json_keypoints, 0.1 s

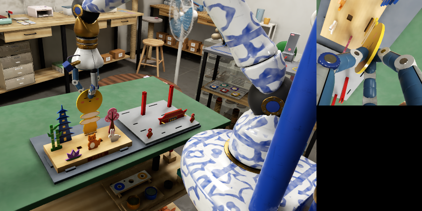R 502 267 963, 0 0 -100, 100 1 0, 0, tips 0 -9 146, 5 4 146, -5 4 145. Base. Camera -202 575 1334, 67 -57 -47, -61 -79 9
{"arm": {"points": [502.4, 266.6, 1083.5, 491.8, 266.6, 963.5, 511.8, 266.8, 963.4], "thumb": [0.0, -9.4, 146.0], "index": [4.7, 4.4, 145.7], "middle": [-5.4, 4.5, 145.1]}, "base": [0.0, 0.0, 0.000]}

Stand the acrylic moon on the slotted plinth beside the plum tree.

{"arm": {"points": [506.7, 265.8, 1083.1, 478.5, 265.3, 963.9, 527.8, 265.9, 962.5], "thumb": [0.0, 15.5, 128.8], "index": [-23.7, -13.0, 118.8], "middle": [22.8, -13.2, 119.0]}, "base": [0.1, 0.1, 0.000]}
